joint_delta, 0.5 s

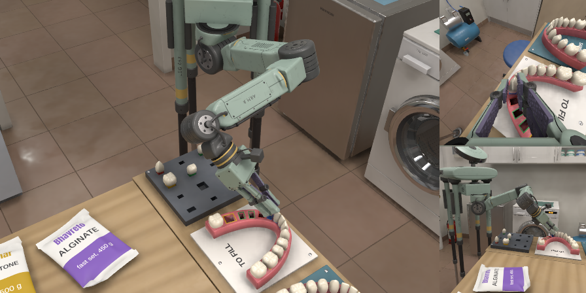R joints -49 112 92 94 111 105 -109, 812 169 59, 24 68 -70, 94 -33 -1, 16. Torso joints 603. Base. Camera 1604 106 933, -75 -5 -66, -8 100 1

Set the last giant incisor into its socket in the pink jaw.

R501490510506506494491484 B500500500
